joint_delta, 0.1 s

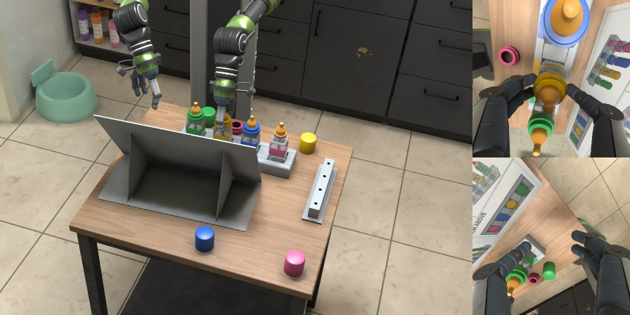R joints -2 1 91 27 -61 135, 522 -161 162, 0 0 -100, -76 -65 -1, 60, tips 0 -39 145, 12 38 147, -12 38 147. L joints -20 9 76 -12 -48 -161, 550 64 124, -3 1 -100, 99 -11 -3, 41, tips 0 29 145, 12 -28 146, -12 -30 146. Torso joints 844. Base. Camera 1981 179 1299, -74 -4 -68, -9 99 4

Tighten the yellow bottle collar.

R500500500500500500501t500499500i500500500m500500500 L500497503494503515502t500501500i500498500m500498500 B500500500
